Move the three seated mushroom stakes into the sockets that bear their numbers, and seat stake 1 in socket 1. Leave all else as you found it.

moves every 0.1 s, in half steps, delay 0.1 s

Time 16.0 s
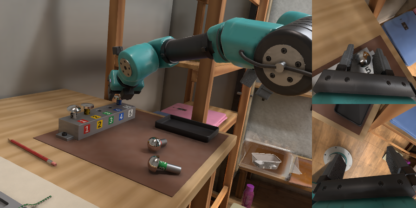C515 R574537442461592505486488598094 L476557460469563571592500540045

L500500500500500500460
L500500500500500500464
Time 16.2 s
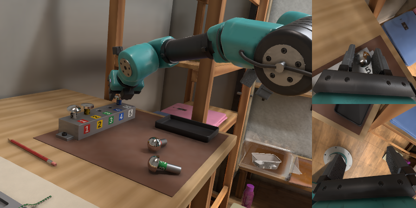C515 R574537442461592505486488598094 L476557460469563571592500540036

L500498500
L500484500
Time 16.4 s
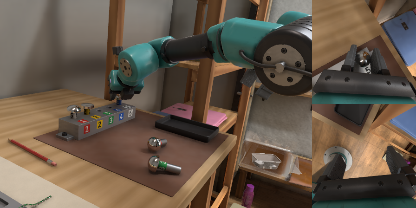C515 R574537442461592505486488598094 L476557460469563571592500540034

L500468500
L500456500
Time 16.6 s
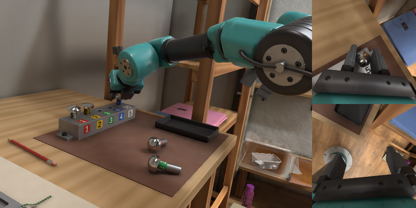C515 R574537442461592505486488598094 L476556460469563571592500540034

L500454498
L496460489
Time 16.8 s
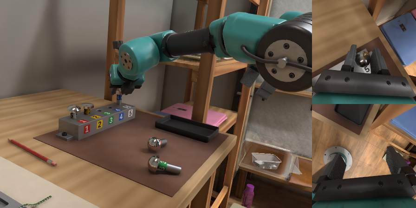C515 R574537442461592505486488598094 L476551460469563571592500540034

L487474476
L478486462
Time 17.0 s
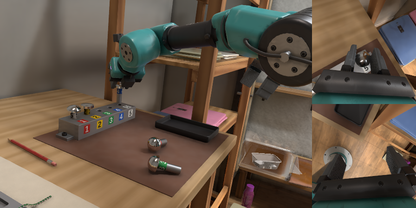C515 R574537442461592505486488598094 L476547459469563571592500540034

L474496454
L480506461
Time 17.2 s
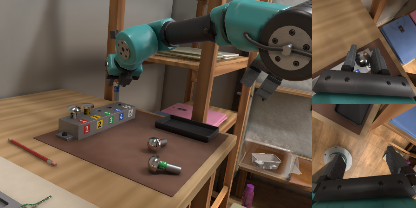C515 R574537442461592505486488598094 L473545455469563571592500540034

L489510476
L496508491
